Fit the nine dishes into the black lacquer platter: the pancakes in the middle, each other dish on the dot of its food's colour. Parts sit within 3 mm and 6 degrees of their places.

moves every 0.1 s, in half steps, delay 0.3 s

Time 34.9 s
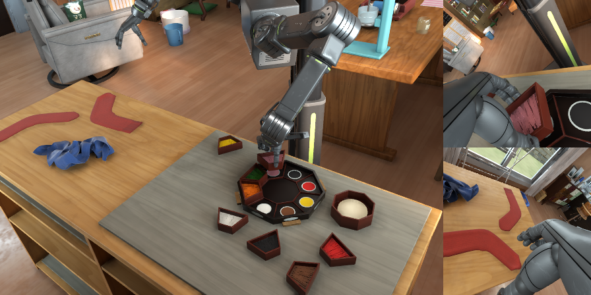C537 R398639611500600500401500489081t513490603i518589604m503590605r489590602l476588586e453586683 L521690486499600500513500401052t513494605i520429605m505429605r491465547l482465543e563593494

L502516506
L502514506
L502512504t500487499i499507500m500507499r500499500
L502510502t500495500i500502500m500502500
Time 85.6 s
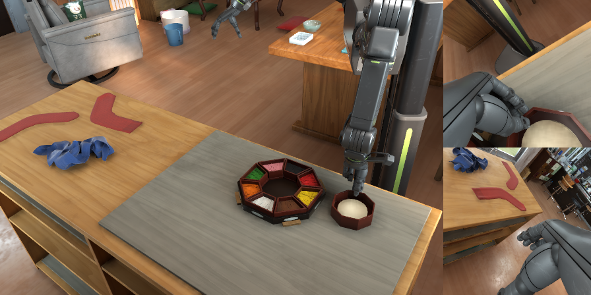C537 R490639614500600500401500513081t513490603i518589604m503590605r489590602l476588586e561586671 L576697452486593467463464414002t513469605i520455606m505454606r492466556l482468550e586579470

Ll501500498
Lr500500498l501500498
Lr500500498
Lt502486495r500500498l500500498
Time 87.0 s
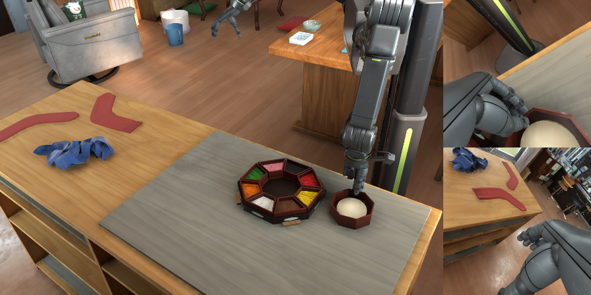C537 R490639614500600500401500513081t513490603i518589604m503590605r489590602l476588586e561586671 L576695451486593467464464414000t513468605i520455605m506454605r492466548l482467544e586577471

L471454515500524500500
L449462524500542500500
L426470534500560500500
L404482543500578500500e471498513
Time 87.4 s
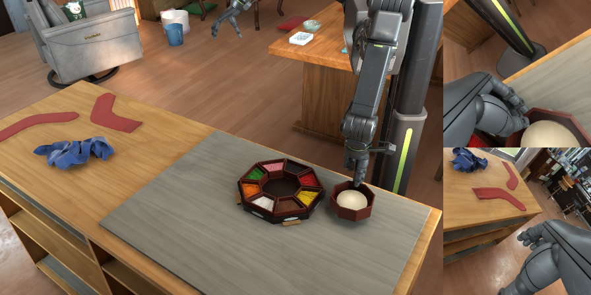C537 R490639614500600500401500513081t513490603i518589604m503590605r489590602l476588586e561586671 L575687452485593467461464415000t513468605i520455605m505454605r492465548l482466543e588572475

L390490549500590502500e484516491
L388496547500592502500e493530472
L394498543500586502500e487536471
L414498534500570502500
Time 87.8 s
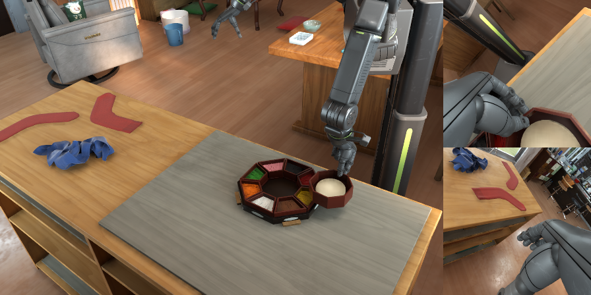C537 R490639614500600500401500513081t513490603i518589604m503590605r489590602l476588586e561586670 L563682457476593474436464432000t513468605i520455605m505454605r491465547l482466543e583569480

L435500529500552502500
L459498520500532504500
L479498513500518502500
hold
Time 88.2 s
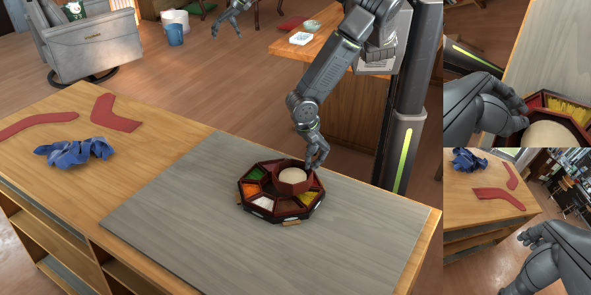C537 R490639613500600500401500513081t513490603i518589604m503590605r489590602l476588586e561586670 L544682465466594490410465473000t513468605i520455605m505454605r491465547l482466543e580574476

L500498502500502502500
hold
L502498502500500502500
hold
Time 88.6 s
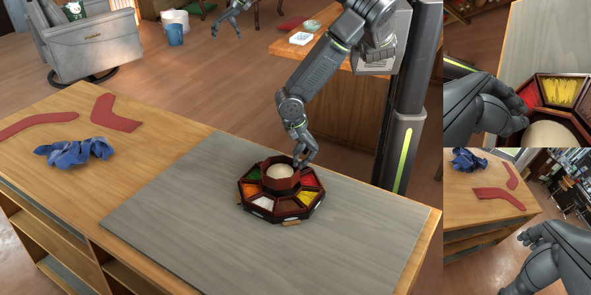C537 R490639614500600500401500513081t513490603i518589604m503590605r489590602l476588586e561586671 L538682467465593496407464487000t513468605i520455605m505454605r491465547l482466543e578576476

hold
hold
L506504500500496506500
L506512500502492510500
L508520502
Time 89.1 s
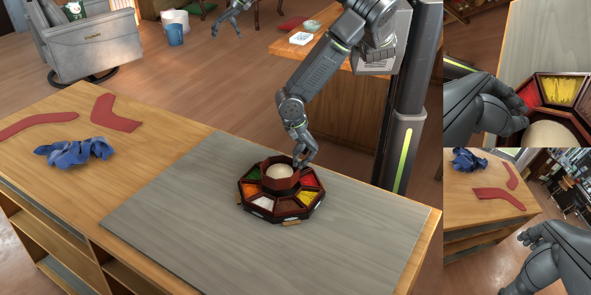C537 R490639614500600500401500513081t513490603i518589604m503590605r489590602l476588586e561586671 L538682467464593496408464487000t513468605i520455605m505454605r491465547l482466543e578576476

L506524502502496506500
L504528502
L502528502500498502500
L502524502
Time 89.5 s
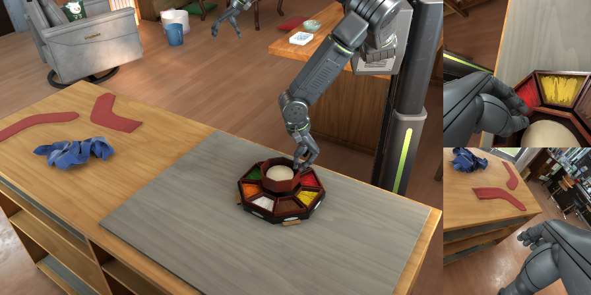C537 R490639614500600500401500513081t513490603i518589604m503590605r489590602l476588586e561586671 L538684467460592495410460484000t513468605i520455605m505454605r491465547l482466543e579576474

L504522502t503485495r500499499l500499500
L504518502
L502516502
L502512502
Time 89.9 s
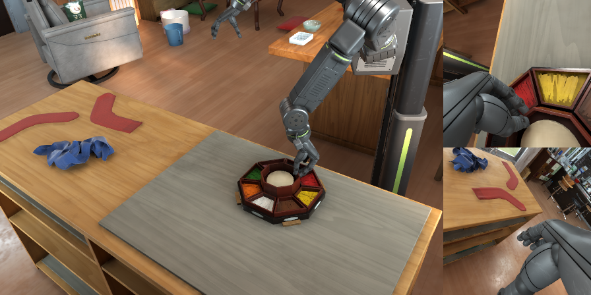C537 R490639614500600500401500513081t513490603i518589604m503590605r489590602l476588586e561586671 L538690467460591495410460483000t513468605i520455605m505454605r491465547l482465543e577579473

L502512502t502489496i499505498m500504498
L502510502t501496499i499502500m500501500
L502508502t500501500i500499500m500499500
Lt500501500i500499500m500499500
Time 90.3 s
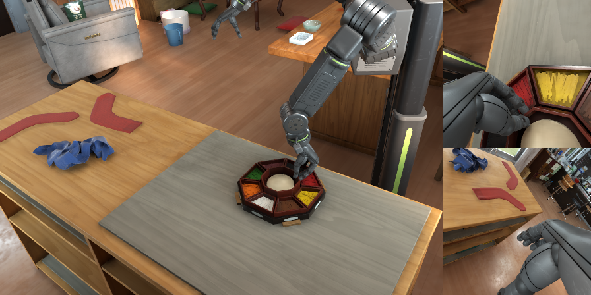C537 R490639614500600500401500513081t513490603i518589604m503590605r489590602l476588586e561586671 L538693467460591495410460483000t513468605i520455605m505454605r491464547l482465543e575582472

Lt500501500i500497500m500498500
Lt500502500i500496500m500497500
Lt500505499i501492500m500494500r500501501l500501501
Lt500506499i501489500m500493500l500500502
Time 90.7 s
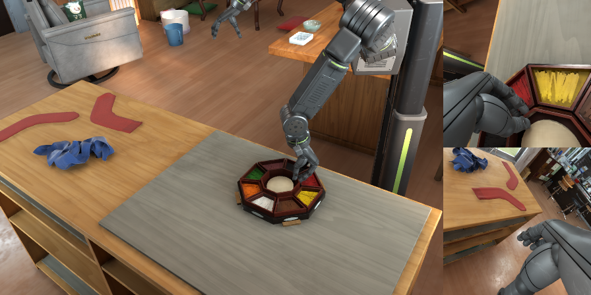C537 R490639614500600500401500513081t513490603i518589604m503590605r489590602l476588586e561586671 L538694467460591495410459483004t513470605i520455605m506453605r491464547l482465543e574583472

Li500488500r500502505l500501503
Lt500502500i500489501m500494501r500501504l501502505
Li500490501
L504490500i500500501m500495501r500500502l500500502
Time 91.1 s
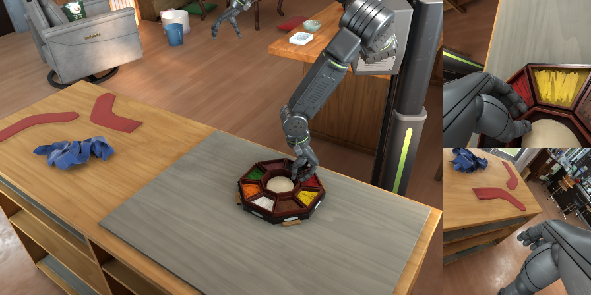C537 R490639614500600500401500513081t513490603i518589604m503590605r489590602l476588586e561586670 L538694467460591495410459483013t513475604i520450604m506448604r491465548l481465544e574583472

L504480500t500503500i500501501m500492502r500500502l500500501
L502462502t500508500i500497500m500488501l500500501
L500446504t500514500i500490500m500487500r500500502
L489428513t500517500i500484500m500486500l500500501
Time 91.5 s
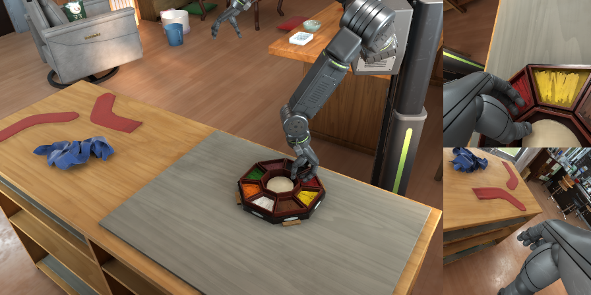C537 R490639614500600500401500513081t513490603i518589604m503590605r489590602l476588586e561586670 L538694467460591495410459483021t513476605i520441605m505444605r492466552l482467548e575583472

L471414523t500519500i500482500m500485500r500500502
L440402543t500518500i500482500m500484500l501500501e513476515
L413394562t500517499i500485499m500484500e500494504
L399398571e478502509
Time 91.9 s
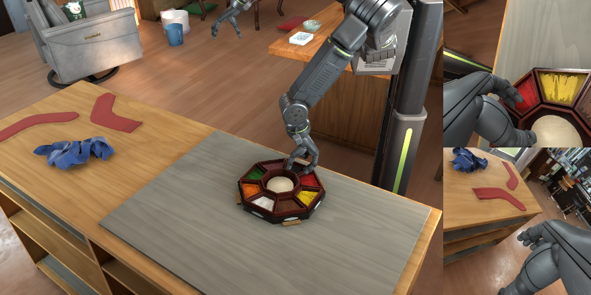C537 R490639614500600500401500513081t513490603i518589604m503590605r489590602l476588586e561586671 L537684468459591495410459483049t513491605i520430606m505429606r492466554l482467549e578578474

L401408571i500496499
L425434556
L452458538
L477480521i500499500
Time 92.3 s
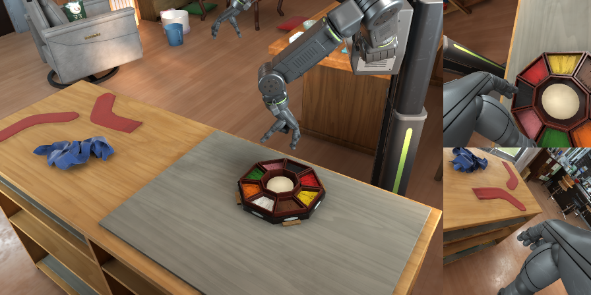C537 R490639614500600500401500513081t513490603i518589604m503590605r489590602l476588586e561586670 L522666478460591495410460483081t513509604i520412605m506411606r492466555l482467550e579574476

hold
L500496502
hold
hold
